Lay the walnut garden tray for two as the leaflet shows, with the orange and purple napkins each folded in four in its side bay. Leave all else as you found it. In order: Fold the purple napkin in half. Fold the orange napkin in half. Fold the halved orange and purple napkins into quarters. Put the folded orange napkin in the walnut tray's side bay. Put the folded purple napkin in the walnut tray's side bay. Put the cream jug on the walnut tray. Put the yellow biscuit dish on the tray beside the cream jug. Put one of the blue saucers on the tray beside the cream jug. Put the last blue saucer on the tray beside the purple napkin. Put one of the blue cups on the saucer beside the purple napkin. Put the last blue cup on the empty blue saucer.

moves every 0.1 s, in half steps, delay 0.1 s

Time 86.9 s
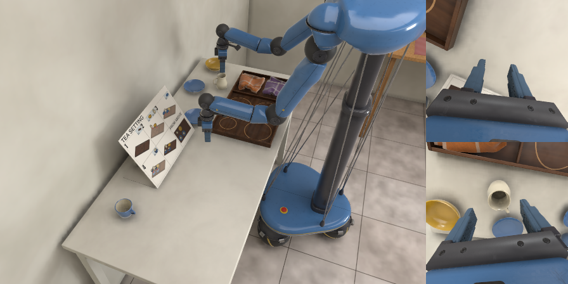C545 R508789689500600500497500400084e581736658 L488807562500600500499500400044e565752542

R499544498
R499548498
R500550500
R500550500
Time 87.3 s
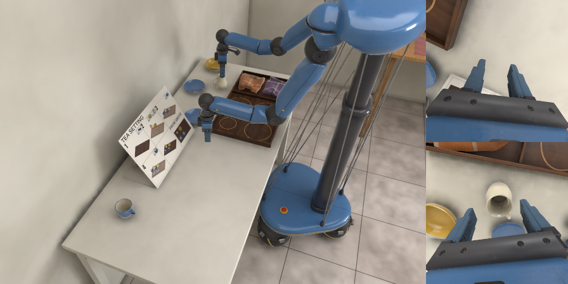C545 R507799689500600500497500400084e581736658 L487807562500600500499500400044e565752542

R500544500
R500534500500498500500
R498518499
hold
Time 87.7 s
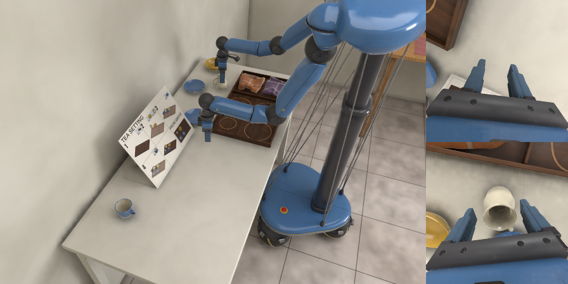C545 R507808689500600500498500400084e580735658 L488807562500600500499500400044e565752542

hold
hold
hold
hold
hold
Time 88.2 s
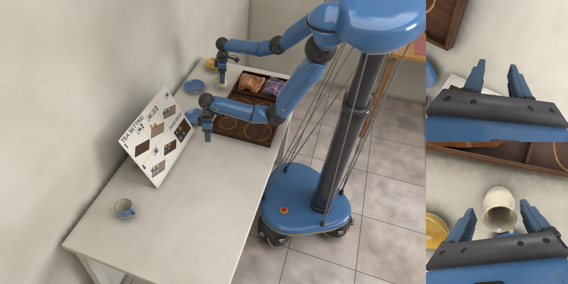C545 R507808689500600500498500400084e579735658 L488807562500600500499500400044e565752542

R499500498
hold
hold
hold
R502500501500500500460 L495490488
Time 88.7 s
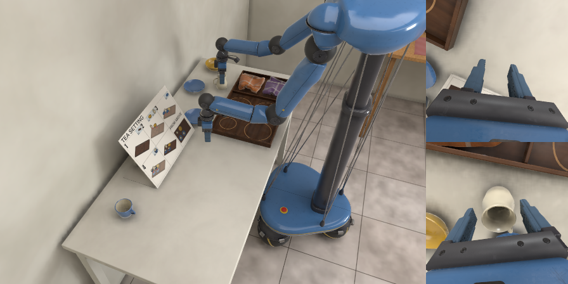C545 R507808689500600500498500400084e579734658 L487807562500600500499500400044e565752542

R502502501500500500460 L490480476
R500502500500500500460 L485472466
L481470459
R500498500500500500460 L484474464
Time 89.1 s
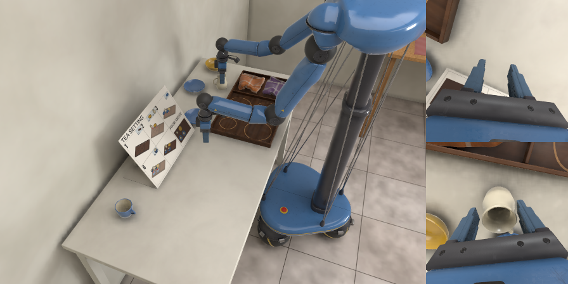C545 R507809689500600500498500400058e579734658 L484801555500600500499500400044e562751541

R502500501500500500460 L488480476
R502500501500500500490 L493488488
R502496501500500500490
R501476496500504500490
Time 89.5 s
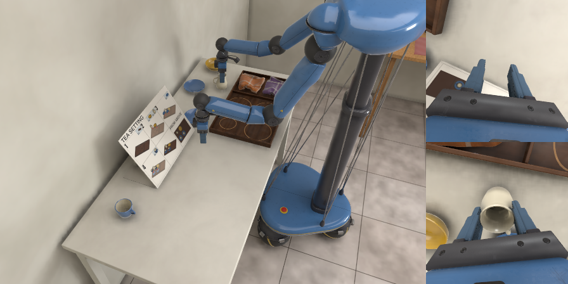C545 R507809689500600500498500400056e579734658 L482799551500600500499500400044e561751540

R500456492499508502500
R502456478500518500500
R505464464500530500500
R502472457500536500500
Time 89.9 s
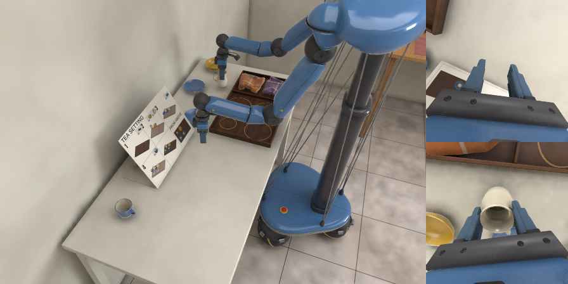C545 R508800684500600500484500401056e582738655 L483799552500600500499500400044e561751540

R504480453500536500500 L501498498
R504488453500536500500
R504492453498538499500
R504494451498538499500
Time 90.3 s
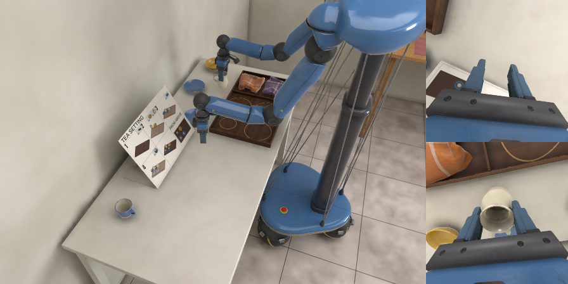C545 R508797674500600500457500410056e585741650 L483799551500600500499500400044e561751540

R504494451500536500500
R505498449500536500500
R505498449500538500500
R505498449500538500500
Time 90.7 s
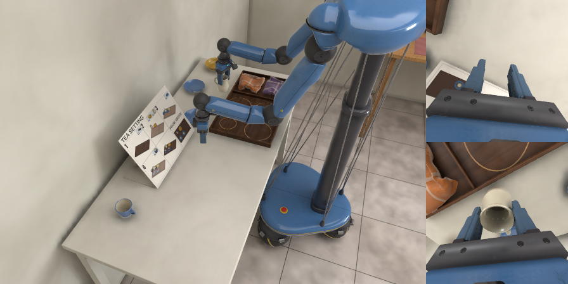C545 R509797664500600500436500423056e586742647 L483799551500600500499500400044e561751540

R504500451500538500500
R504498451500538500500
R505498449500536500500
R505498449498536501500
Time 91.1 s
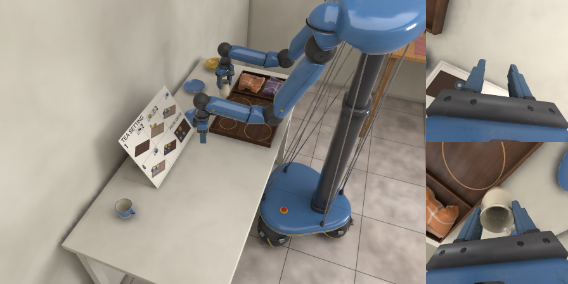C545 R510797652500600500415500448056e589745641 L483799551500600500499500400044e561751540

R505500449498538501500
R504498451500538500500
R505498449501536498500
R505498449500536500500
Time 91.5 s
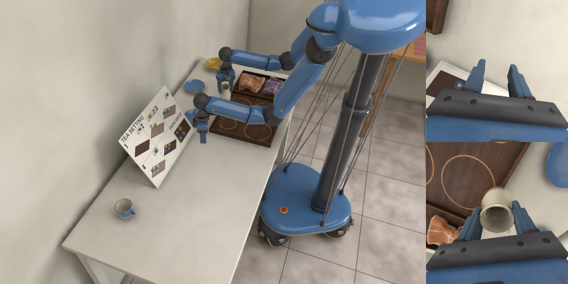C545 R511797641500600500403500474056e590746637 L483799551500600500499500400044e561751540

R504500451500538500500
R504498451500538500500
R505498449500538500500 L502500501
R505498449499536502500
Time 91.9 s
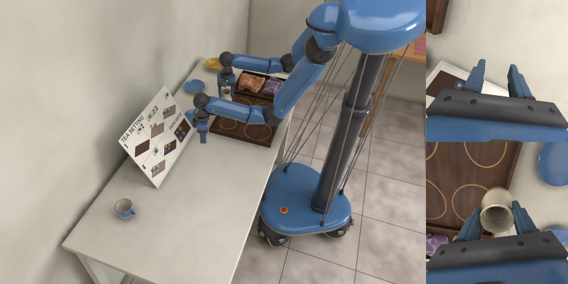C545 R512797631500600500400500500056e591746634 L483799551500600500499500400044e561751540

R504498451498536501500
R504498451498538499500
R505498449500538500500
R505498449500538500500
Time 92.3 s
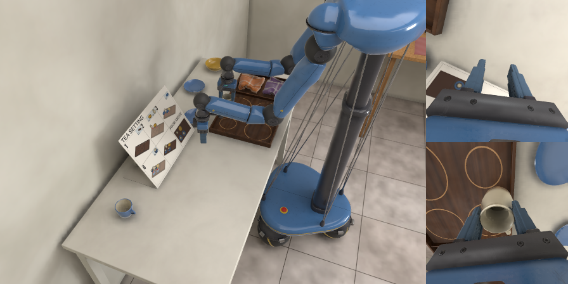C545 R513797618500600500405500531056e592746629 L483799552500600500499500400044e561751540

R504498451500536500500
R504498451500536500500
R503498455500534500500
R502498465500526500500
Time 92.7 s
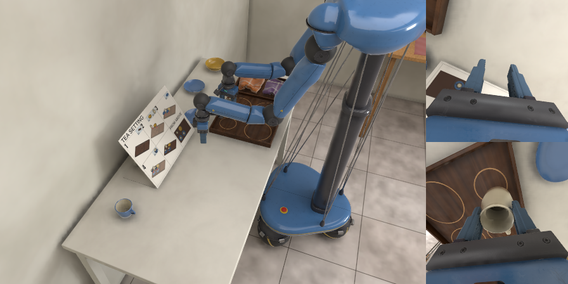C545 R513797608500600500417500556056e591746625 L483799551500600500499500400044e561751540

R504498474500518500500
R502500486498510499500
hold
hold
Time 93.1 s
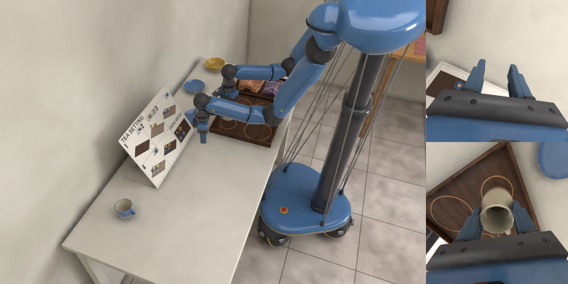C545 R514797604500600499422501563056e591745624 L483799551500600500499500400044e561751540

hold
R502498501502500501500
hold
L501498496
hold
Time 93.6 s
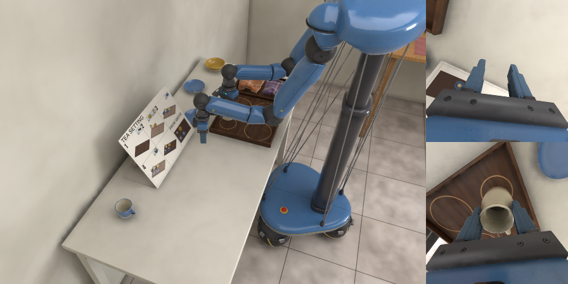C545 R514797604500600500422500563056e591745624 L483799551500600500499500400044e561751540

hold
hold
R500512500
R500526500
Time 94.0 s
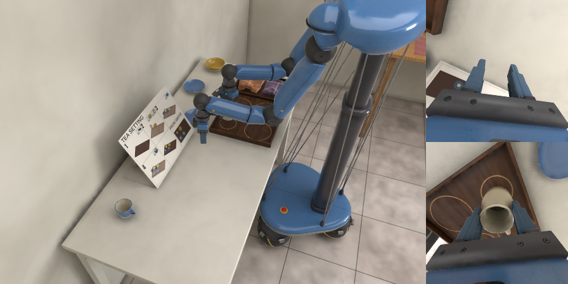C545 R514797604500600500422500563056e591745624 L483799551500600500499500400044e561751540

R501534498
R502536499
R502528499
R500518500500500500528
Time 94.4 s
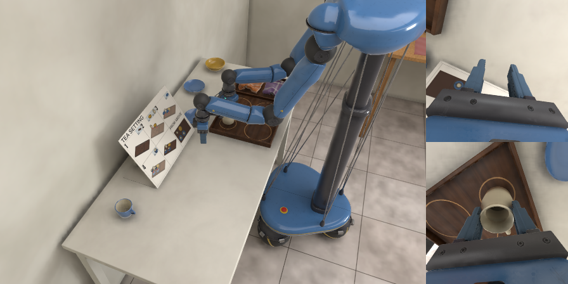C545 R514805604500600500422500563056e592746624 L483799551500600500499500400044e561751540

R500510500
hold
hold
hold
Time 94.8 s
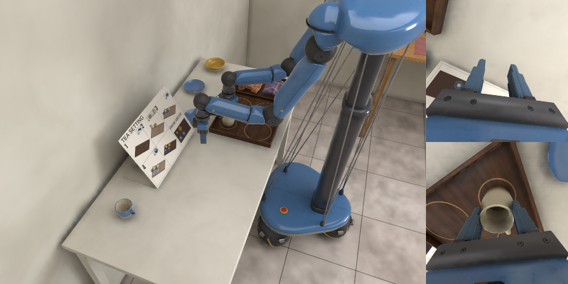C545 R514807604500600500422500563067e591745624 L483799551500600500499500400044e561751540

hold
hold
hold
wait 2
R502478501 L498492514506496500500
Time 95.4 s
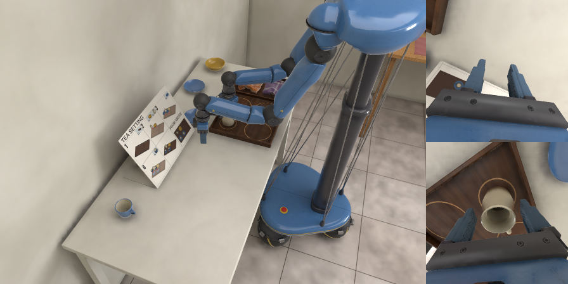C545 R514807604500600500422500563084e591745624 L483799551500600500499500400044e561751540

R501456504500502500497 L497486530515492500495
R499444525499502502500 L497478545525490501500
R498444548501502502500 L496472557531486501491
R497458574503504503500 L494470563533484501500
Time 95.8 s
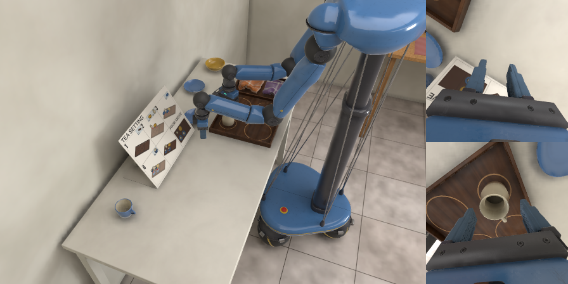C545 R514797608499600500423499564082e592746625 L482795559499599514505514401035e560750540

R495474594505504504492 L493468565534484504497
R495482603505504506500 L493468565534484506500
R494482605507506506495 L493466565534484506496
R496480603507506504500 L493466565536484506500
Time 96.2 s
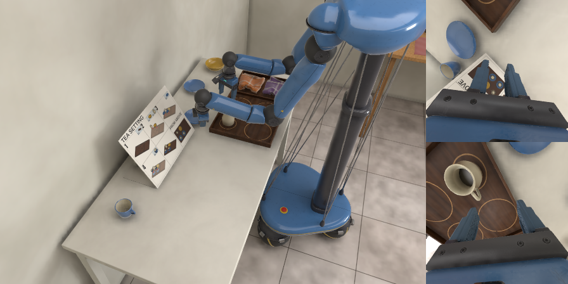C545 R513791628495600503425495566068e594747631 L480788573493592538516539409028e561751539

R495480601505504504496 L491466564535484508497
R495482603505504506500 L491466564535484510500
R495480603507506506496 L490464562533484510497
R495480603507506506500 L491464560533484510500
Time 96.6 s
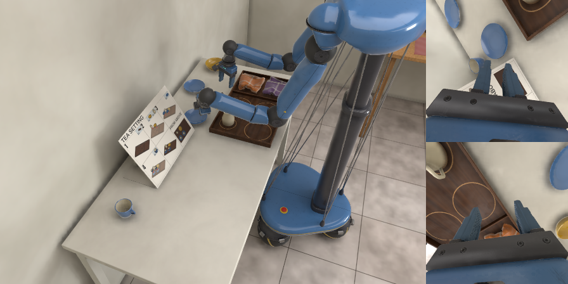C545 R512787651492599507428489569060e594747638 L478780587481579559523562425022e565752540

R495480603507504506495 L492466556530486511500
R497482601505504504500 L493474544524490511500
R497480601505506504496 L495482530517492507500
R495480603507506504500 L497490516510496503500
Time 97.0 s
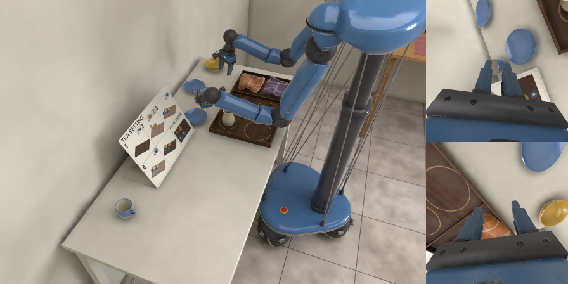C545 R510782677488599512432483571051e591745648 L476774599469563571525578442022e571754540

R495482603507506504495 L498496506504498501497
R495480603507504506500 L500500500500500500497
R495480601507504506496 L501500498499500502497
R495480601505506504500 L501500498499500502497
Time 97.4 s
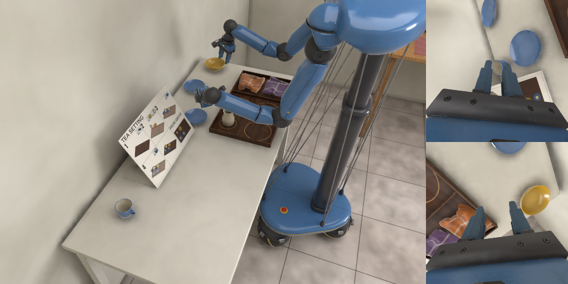C545 R509779697485598516435478573042e589742655 L476773600469562572525579444022e571754540

R495480601505506504496 L502500501500500500500
R496480599507504506500
R495482593507504506500
R497484572505504504500
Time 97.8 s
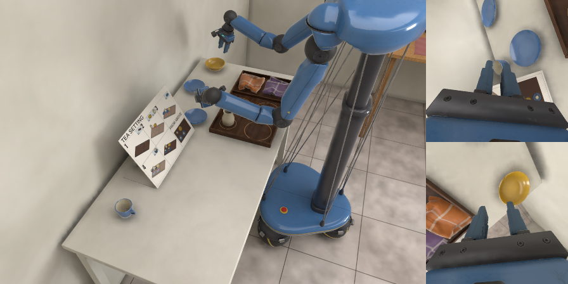C545 R508774722482596521439473574038e584735667 L476773600468562572524579444019e571754540

R500488550
R501494523
hold
hold
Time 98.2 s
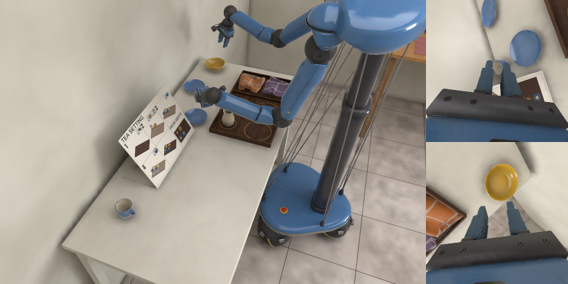C545 R508773728482596522440472575038e583732671 L476773600468562572524579444019e571754540

R498500499
hold
R500502500 L500502500
R502514499e502516499 L500512500e500514500
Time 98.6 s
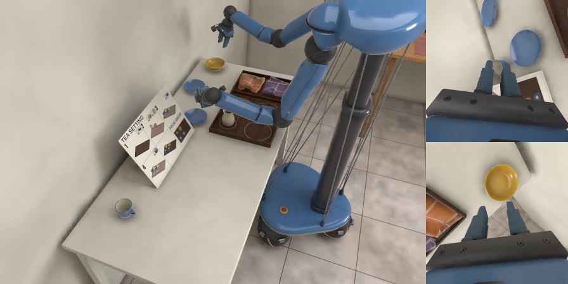C545 R508773728482596522440471575038e583732671 L476773600468562572524579444019e571754540

R502528499e501532498 L501528498e498530499
R500540500e501542498 L501540498e500540500
R498548499e501544498 L500550500e500542500
R500552500e502544499 L499552502e502542501
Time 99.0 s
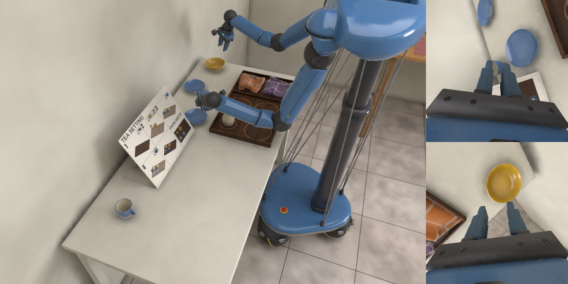C545 R508780728482596522440471575038e583738671 L476781599468562572524579444019e571759540

R500546500e501542498 L500544500e500540500
R500538500e500540500 L502538501e500540500
R500536500e501542498 L502538501e500540500
R500538500e501542498 L501540498e500540500
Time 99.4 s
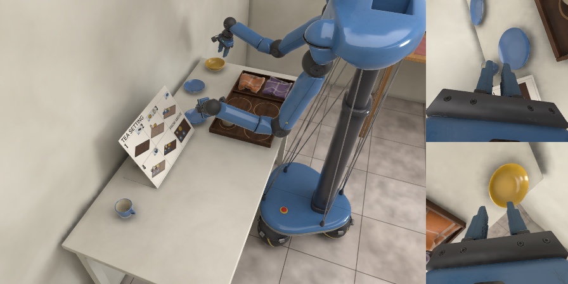C545 R508790728482596522440471575038e583747670 L476791600468561572524579444019e571769540

R500538500e501542498 L501538498e500540500
R500538500e501542498 L500538500e500540500
R500536500e500542500 L500536500e498540499
R502526501e500540500 L500526500e498538501
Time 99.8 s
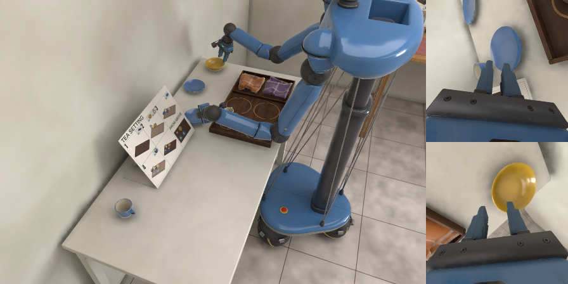C545 R508799728482596522440471575038e583756670 L476800600468562572524579444019e571778540

R502512501 L500512500e498522501
hold
hold
R501500498
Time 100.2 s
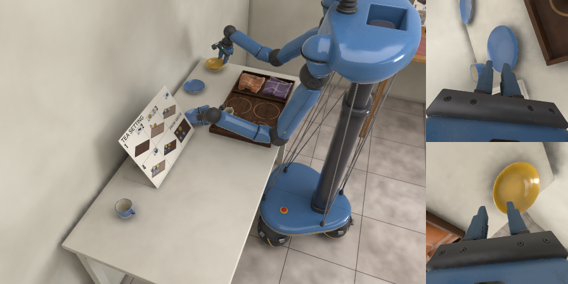C545 R508802728482596522440471575038e583761671 L476802600468562572524579444019e571783540

hold
R500502500
R498512501
R497526503
R494536505502502501500
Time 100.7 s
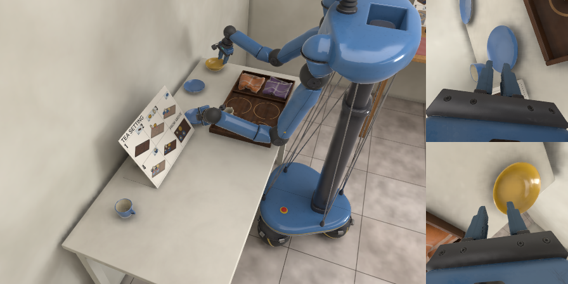C545 R507804728482596522440471575038e583761671 L476802600468562572524579444019e571783540

R492542506
R492546506
R492546506
R492540506
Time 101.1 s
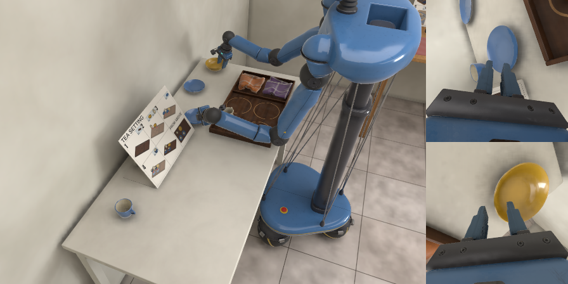C545 R506812730482596523441471575038e582760671 L476802600468562572524579444019e571783540

R494530505
R498518501
hold
R500500500
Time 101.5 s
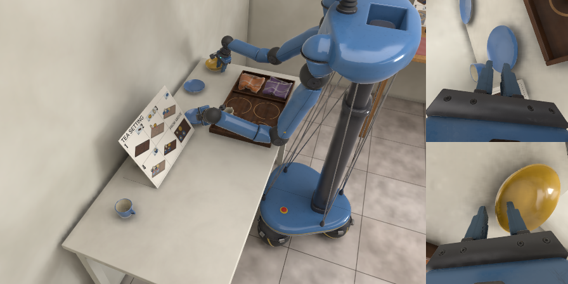C545 R505819731482596523441471575038e581759672 L476802600468562572524579444019e571783540

hold
R500500500500500500462
L500510500
R500500500 L499522502
L501528502
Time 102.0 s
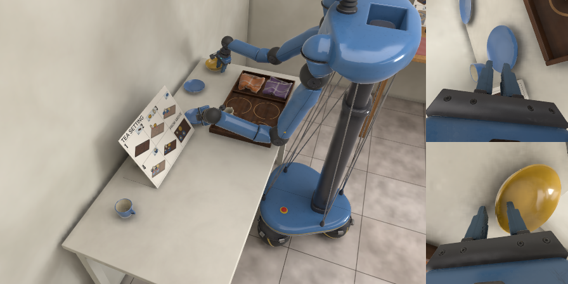C545 R504819731482596523441471575028e581759672 L476804600468562572524579444019e571783540

R500500500 L502528501
L502518501
hold
L500500500
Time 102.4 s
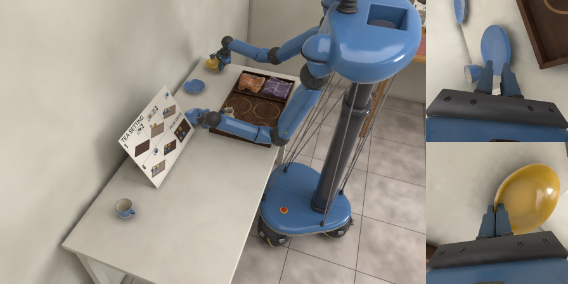C545 R504819731482595524441470575007e581759672 L476809600468562572524579444019e572783540

hold
R503484497
R505464491500496500500
R514450469500488500500
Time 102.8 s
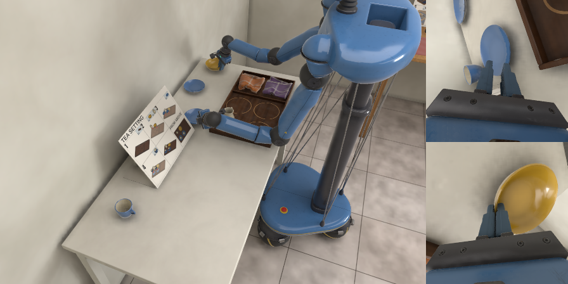C545 R505817730482596523440471575006e581759671 L476809600468562572524579444019e572783540

R523444444502478501500
R535452423502472501500
R541462412502468501500
R542476406500466500500
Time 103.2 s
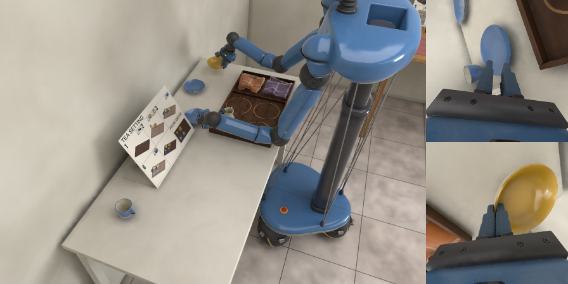C545 R512806714477595520427469561006e591771662 L476809600468562572524579444019e572783540

R543486404500466500500 L500500500
R542492402499468502500
R544496402501468502500
R544500402501466502500
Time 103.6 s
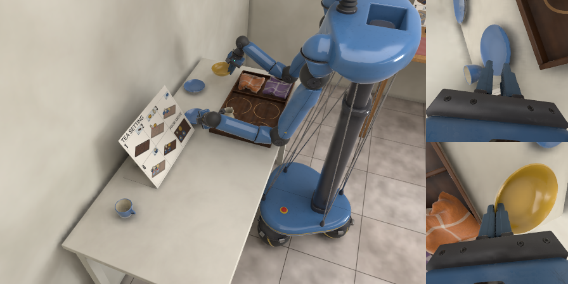C545 R520804696472595514415469543006e600777654 L476809600468562572524579444019e572783540

R544500402500466500500
R544500402500468500500
R544500402499468502500
R544500400499468502500
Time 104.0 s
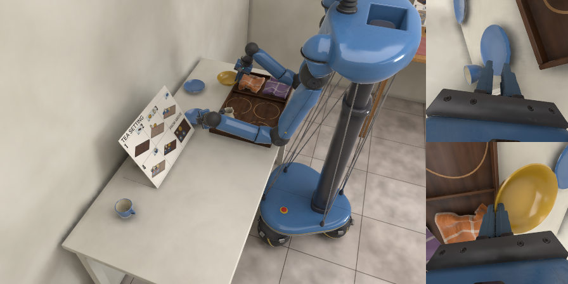C545 R530804674469595507407468520006e613783644 L476809600468562572524579444019e572783540

R544502400499468502500
R543506404499468502500
R541512410499468502500
R532514428499474502500
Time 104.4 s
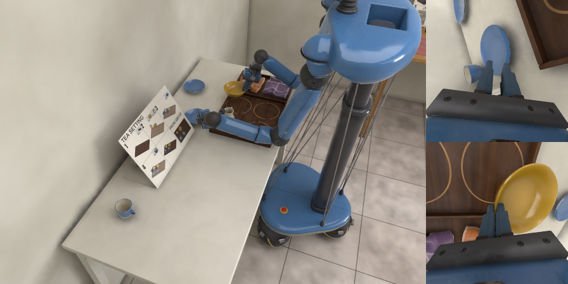C545 R541805651467594499406467494006e630786636 L476809600468562572524579444019e572783540

R521514450499482502500
R512510472500490500500
hold
R501500498
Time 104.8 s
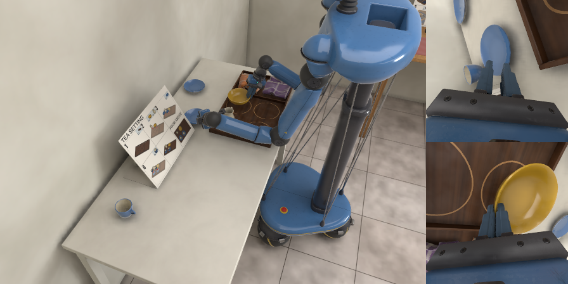C545 R544808644467594496407467486006e635786635 L476809600468562572524579444019e572783540

hold
R500500500499500502500 L500500500
R500508500 L499514504
R500522500 L498532508
R500532500 L497542512
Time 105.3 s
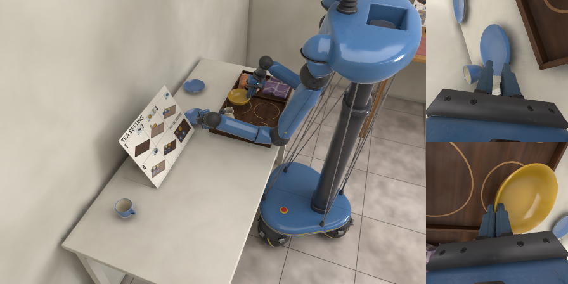C545 R544809643467594496407466486006e636786635 L476811601468562572524579444019e572783540

R499536502 L494544515
R500532500 L490532520
R500522500500500500518 L491512524
R500510500 L493500517
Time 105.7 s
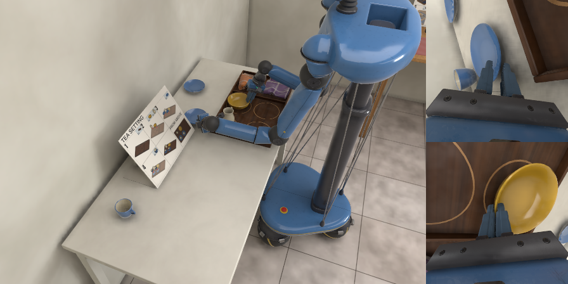C545 R544817644467594496407467486006e638786634 L474819605468561572524579444019e570782542

L498500506
L499500502
hold
hold
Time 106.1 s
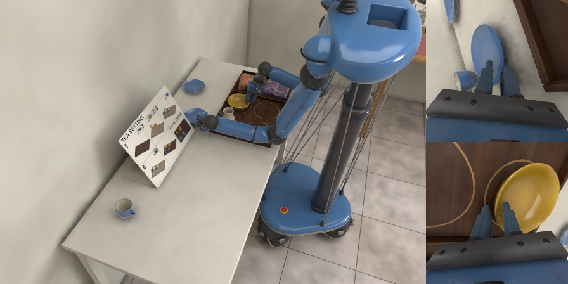C545 R544818644467594496407467486024e639786634 L473819606468562572524579444019e569782542

hold
R508480502 L500500500500500500481
R513458506499500502500
R499442516498504506500 L499500502
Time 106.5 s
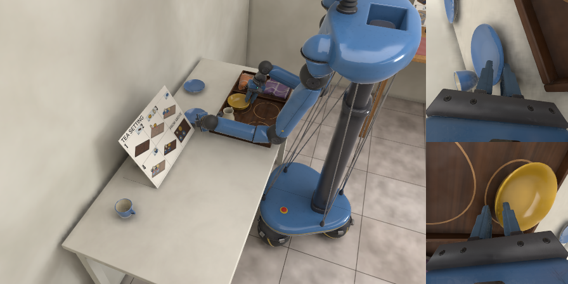C545 R545813644466594496407466486024e639786634 L473819606468562572525579444014e569782542

R478434531499510510497
R450438548500516515500
R430448559499518518500 L500500500
R420458564500520521500
